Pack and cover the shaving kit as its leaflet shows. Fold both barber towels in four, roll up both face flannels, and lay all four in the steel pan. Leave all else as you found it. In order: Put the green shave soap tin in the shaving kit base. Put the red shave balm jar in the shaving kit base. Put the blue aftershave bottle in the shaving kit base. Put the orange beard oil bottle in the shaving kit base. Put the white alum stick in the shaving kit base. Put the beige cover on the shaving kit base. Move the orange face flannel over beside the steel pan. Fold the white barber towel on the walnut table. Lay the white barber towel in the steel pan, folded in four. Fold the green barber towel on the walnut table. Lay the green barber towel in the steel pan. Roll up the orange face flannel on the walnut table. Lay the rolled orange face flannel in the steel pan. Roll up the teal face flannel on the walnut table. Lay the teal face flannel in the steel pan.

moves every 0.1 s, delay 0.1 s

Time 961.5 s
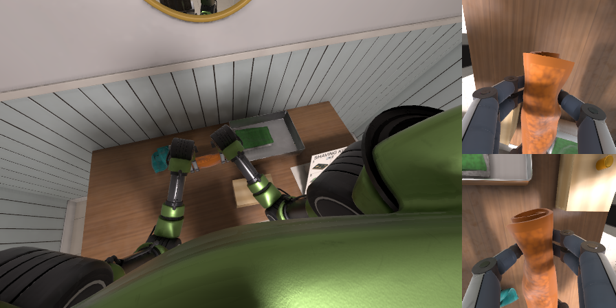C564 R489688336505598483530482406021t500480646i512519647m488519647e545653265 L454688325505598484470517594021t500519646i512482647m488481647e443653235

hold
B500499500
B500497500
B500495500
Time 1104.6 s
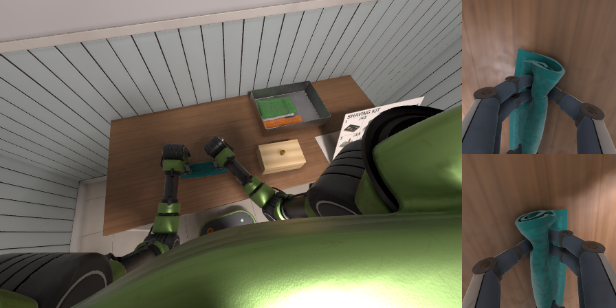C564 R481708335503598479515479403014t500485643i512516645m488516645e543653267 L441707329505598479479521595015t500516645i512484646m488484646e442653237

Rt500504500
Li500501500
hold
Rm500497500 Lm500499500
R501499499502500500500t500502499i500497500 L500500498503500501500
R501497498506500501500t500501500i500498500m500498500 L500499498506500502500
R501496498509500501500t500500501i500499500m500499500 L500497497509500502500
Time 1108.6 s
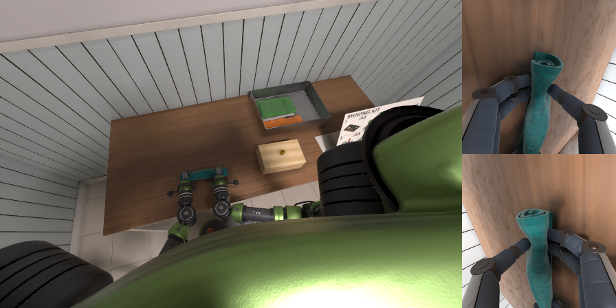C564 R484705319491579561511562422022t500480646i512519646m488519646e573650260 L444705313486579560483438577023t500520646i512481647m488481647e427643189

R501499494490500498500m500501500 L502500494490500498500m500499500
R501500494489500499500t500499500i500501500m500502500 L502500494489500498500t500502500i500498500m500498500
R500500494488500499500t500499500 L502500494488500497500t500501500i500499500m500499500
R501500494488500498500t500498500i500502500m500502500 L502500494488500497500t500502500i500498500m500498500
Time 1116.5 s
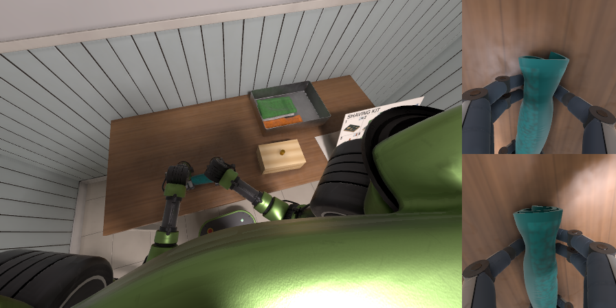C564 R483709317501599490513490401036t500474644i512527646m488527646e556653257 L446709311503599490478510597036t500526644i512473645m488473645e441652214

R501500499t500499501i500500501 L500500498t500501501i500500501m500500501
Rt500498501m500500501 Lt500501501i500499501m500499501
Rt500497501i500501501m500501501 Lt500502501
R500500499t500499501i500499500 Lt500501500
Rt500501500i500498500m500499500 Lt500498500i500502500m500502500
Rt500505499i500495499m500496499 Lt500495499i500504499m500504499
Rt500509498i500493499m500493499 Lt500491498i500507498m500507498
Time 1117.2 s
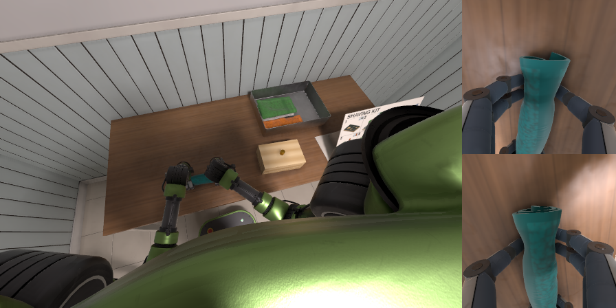C564 R483709317501599490513490401036t500473645i512526647m488526646e556653257 L446709311503599490478510597036t500527645i512474646m488474646e441652214

Rt500509498i500493498 Lt500492498i500507499m500507499
Ri500494499m500494499 L501500499t500493498i500506499
Rt500505499i500495499m500495499 Li500505500m500505500
R501500499t500505499i500495499m500495499 Lt500496499
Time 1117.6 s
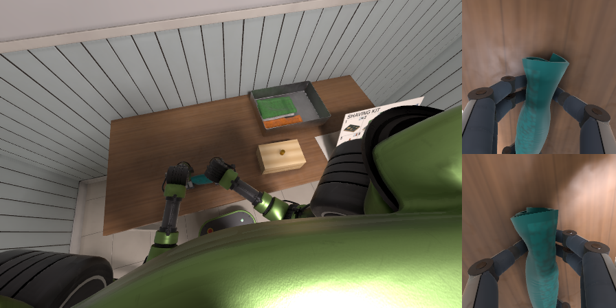C564 R483709317501599490513490401023t500480644i512520645m488521646e556653257 L446709311503599490478510597023t500519643i512479645m488479645e441652214

Rt500505499 L500500499t500496500i500504499m500504499
Ri500496499m500496499 Lt500496500i500504499m500504499
Rt500504499i500496499m500496499 Lt500496500i500504499
Rt500504499 Lm500504499
R500500499 Lt500496499i500504499
Rt500504499m500496499 Lt500496499
Ri500496499 Lm500504500
Rt500504499
Li500504500m500503500
Lt500498500i500503500m500502500
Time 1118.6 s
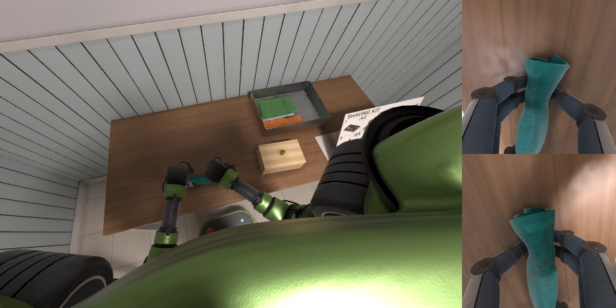C564 R483709316501599490513490401018t500483644i512517645m488518645e556653257 L446709311503599490478510597017t500517644i512482646m488483646e441652214

R501499499t500505499 Lt500499500i500502500m500501500
R501497499 L500498500t500500501i500501500m500500501
R501492501 L501493501m500500499
R501486503i500496500m500496500 L501487502t500501500i500500501m500499500
R501481507 L502481507t500501500i500499500m500499500
R502478513500499500500 L503478512t500502500
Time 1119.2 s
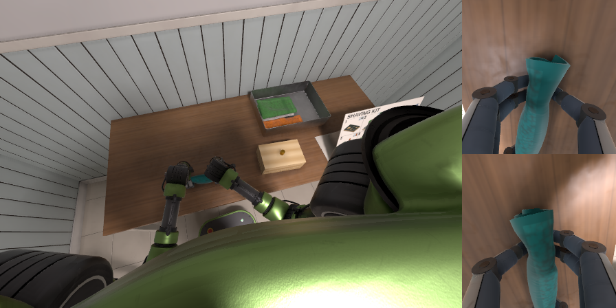C564 R483707317501599490513490401016t500484644i512517645m488517645e556653257 L446707311503599490478510597020t500518645i512482646m488482646e441652214

R504478520t500505499i500495499m500496499 L504477518
R505479526500498500500t500504499i500497499m500497499 L506478523
R506480529500498500500t500502500i500498500m500498500 L507480527t500497500i500502500m500502500
R507481531500497500500t500501500i500499500m500499500 L507481528t500494498i500505499m500505499
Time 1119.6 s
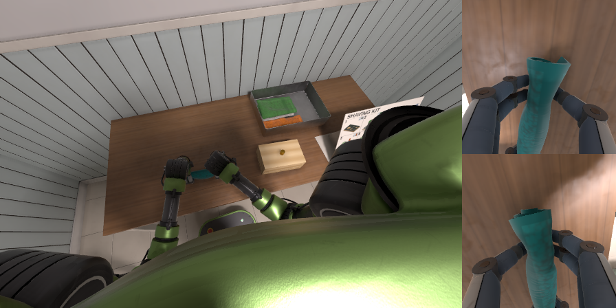C564 R484700323501599489515489402016t500483644i512516646m488517646e552653259 L447700317503599490478510597023t500521645i512481646m488481647e441653222

R508482532501497500500 L508482529t500491497i500507498m500507498
R509484532t500501500i500499500m500499500 L509483530
R510486532501498500500 L510486530t500496499i500503499m500503499
R511489533t500501500 L512489531t500498500i500501500m500501500
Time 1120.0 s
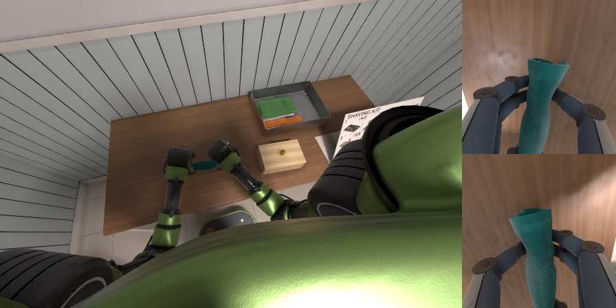C564 R486695333501599490517490402018t500482645i512517647m488517646e548653262 L449695327503599490478510597015t500516644i512484645m488485646e442653232

R512491534500498499500i500499500 L513491532t500499500
R513493534t500501500m500499500 L514493532t500500501i500500501m500500501
R514494534501498500500 L514494532
R514495534501498500500t500501500 L514494532
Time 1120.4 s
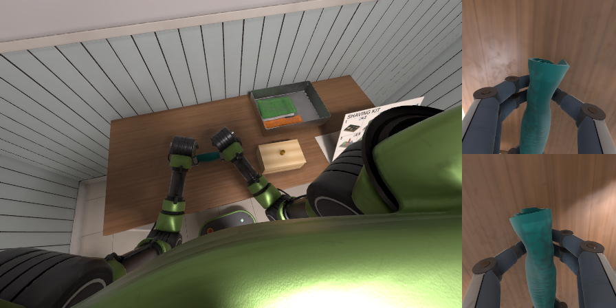C564 R490692344502599489519489402019t500482645i512518647m488518647e544653267 L453692337503599490478511597018t500518645i512483646m488484647e444652243

R514494534m500499500 L514494531
R514495533 L514494531
R513494531500499500500 L513495529
R512495528500498500500 L512495527
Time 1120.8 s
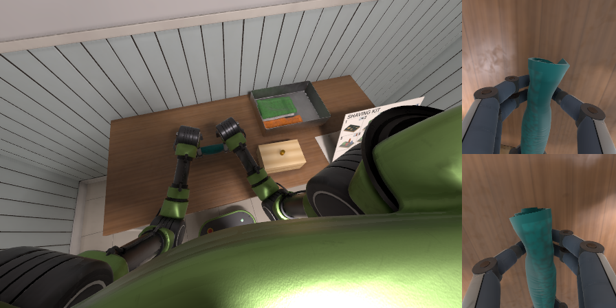C564 R494691355502599490521490403019t500481646i512518647m488518647e541653272 L458691347502599490478511597018t500518646i512483647m488483647e446650253

R509496522 L509496521
R506497515 L506497514
L503498507
hold
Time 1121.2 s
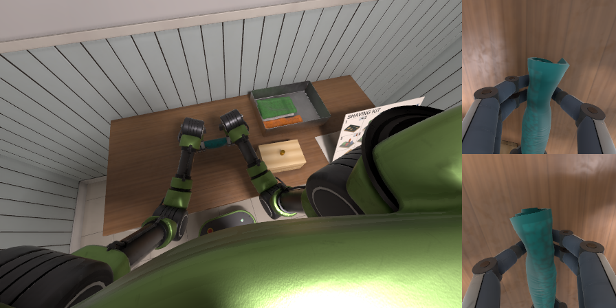C564 R497690361502599490522489403019t500481646i512518647m488518647e540652276 L460690353502599490478511597018t500518646i512483647m488483647e447649258

R501499500
hold
hold
hold
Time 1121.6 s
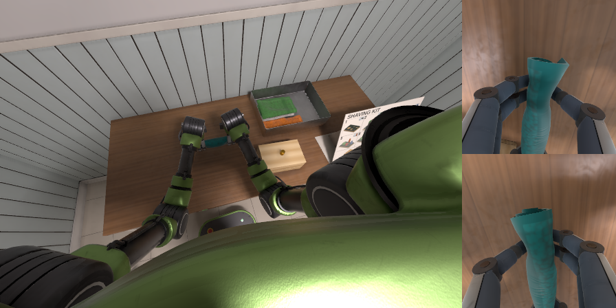C564 R498690362502599490522490403019t500481646i512518647m488518647e540652276 L461690354503599490478510597018t500518646i512483647m488483647e448648259

R500499499 L500499499
R500495499e499495501 L500494499e500495501
R500487499e499488501 L500487499e500487501
R500478499e499479501 L500478499e500479501
R500469499e499474502 L500470499e500473502
R500466498e499471502 L500466498e501471502
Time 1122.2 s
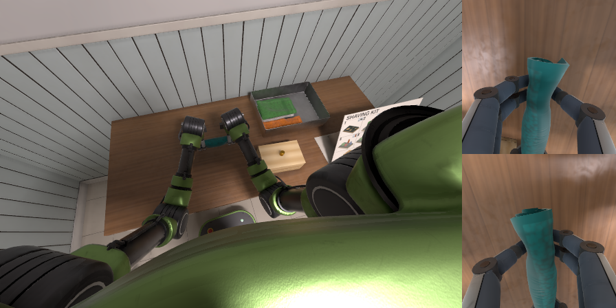C564 R498689362502599490522490403019t500481646i512518647m488518647e540652276 L461689354503599490478510597018t500518646i512483647m488483647e448648259

R500465499e499471502 L500466498e500470502
R500468499e499471502 L500469498e500470502
R500470499e499471502 L500470499e500471502
R500472499e499471501 L500471499e500471502
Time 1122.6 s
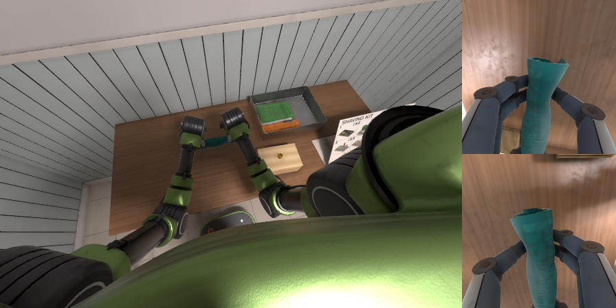C564 R498688362502599490522490403019t500481646i512518647m488518647e540652277 L461688354503599490478510597018t500518646i512483647m488483647e448648259

R500471499e499471501 L500471499e500471502
R500472499e499471501 L500472499e500471501
R500476499e500471500 L500476499e500471500
Re500479500 Le500479500
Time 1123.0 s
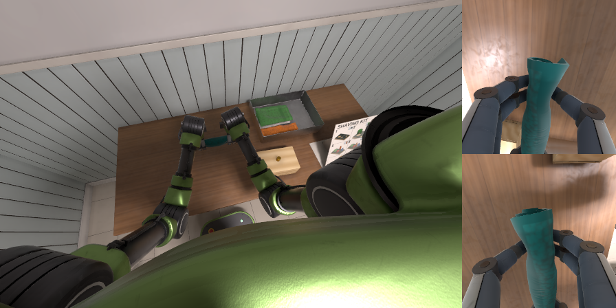C564 R498688362502599490522490403019t500481646i512518647m488518647e540652277 L461688354503599490478510597018t500518646i512483647m488483647e448648259

R500492499
hold
L500498499
hold
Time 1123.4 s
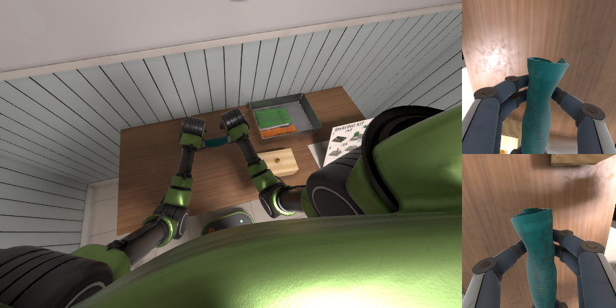C564 R498690362502599490522490403019t500481646i512518647m488518647e540652276 L461690354503599490478510597018t500518646i512483647m488483647e448648259

hold
hold
R500499498 B500499500
B501494500
B503486500
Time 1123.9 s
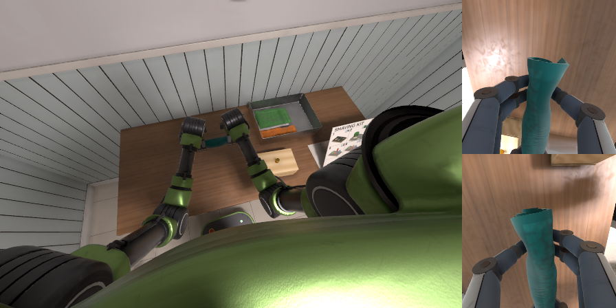C564 R498690362502599490522490403019t500481646i512518647m488518647e540652276 L461690354503599490478510597018t500518646i512483647m488483647e448648259

B506477500
B507469500
B509461500
B510454500
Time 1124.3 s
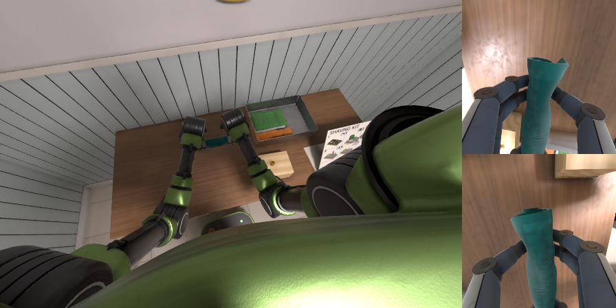C564 R498690363502599490522490403019t500481646i512518647m488518647e540652276 L462690354503599490478510597018t500518646i512483647m488483647e447648259

B511448499
B512444499
B514441500
B514438500
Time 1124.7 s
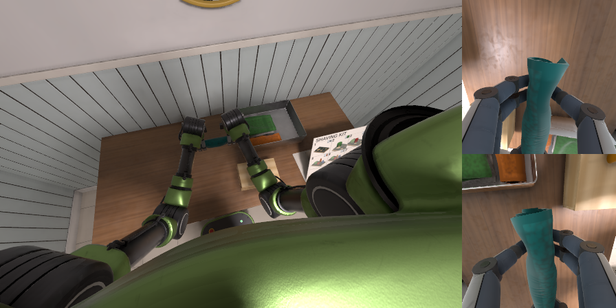C564 R498690362502599490522490403019t500481646i512518647m488518647e537652275 L461689354503599490478510597018t500518646i512483647m488483647e445648257

B514436500
B514435500
B514435499
B514437499
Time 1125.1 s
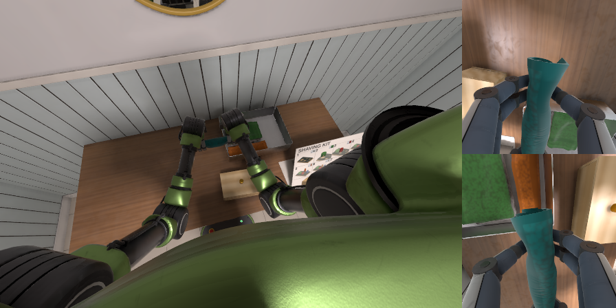C564 R498690362502599490522490403019t500481646i512518647m488518647e537652274 L461690354503599490478510597018t500518646i512483647m488483647e445648257

B514441500
B513445500
B511449500
B510455500
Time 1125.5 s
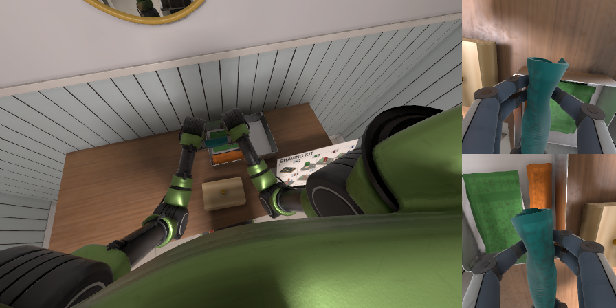C565 R497690362502599490522490403019t500481646i512518647m488518647e539652276 L460690354502599490478510597018t500518646i512483647m488483647e447648258

B508462500
B506470499
B505478499
B504486500
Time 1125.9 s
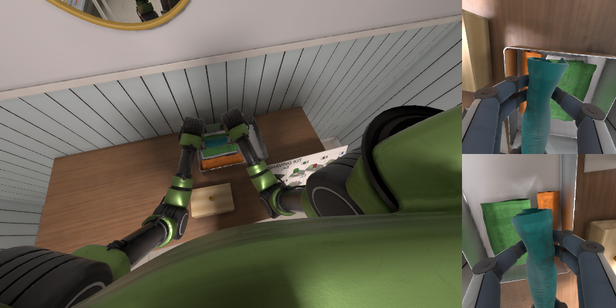C565 R497690362502599490522490403019t500481646i512518647m488518647e538652276 L460689353502599490478510597018t500518646i512483647m488483647e446648258

L497499498
hold
hold
hold
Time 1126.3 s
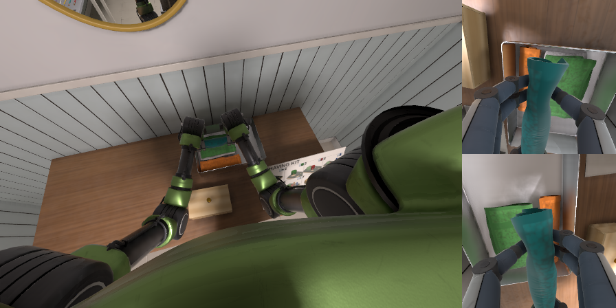C565 R497690362502599490522490403019t500481646i512518647m488518647e540652276 L460690354503599490478510597018t500518646i512483647m488483647e447648258

hold
hold
hold
hold
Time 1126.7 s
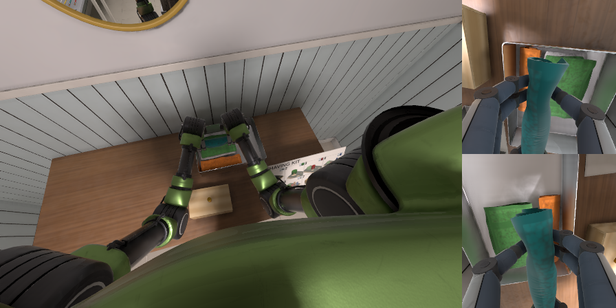C564 R498690362502599490522490403019t500481646i512518647m488518647e540652276 L461689354502599490478510597018t500518646i512483647m488483647e448648259

hold
hold
R500500499 L500500499
R501502500 L501502500
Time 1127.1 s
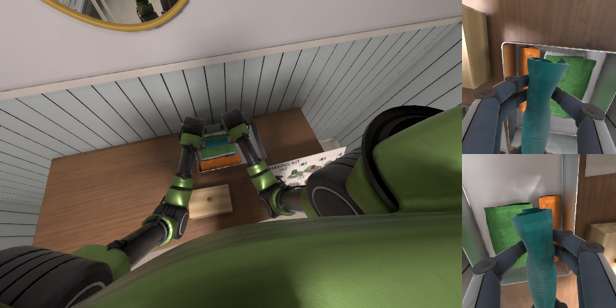C564 R498690362502599490522490403019t500481646i512518647m488518647e540652276 L461689354503599490478510597018t500518646i512483647m488483647e448648259

R502507502 L502507502
R502511505 L502511504
R502516507 L502517507
R502520509 L502520508
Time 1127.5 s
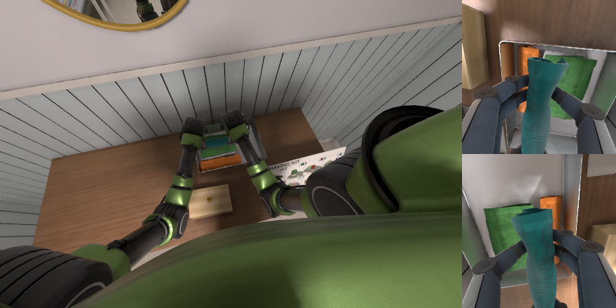C564 R498692363502599490522489403019t500481646i512518647m488518647e540652277 L461692355503599490478511597018t500518646i512483647m488483647e448648259

R503523509 L503522510
R504524510 L503523510
R504524510 L504524510
R503524510 L504525509
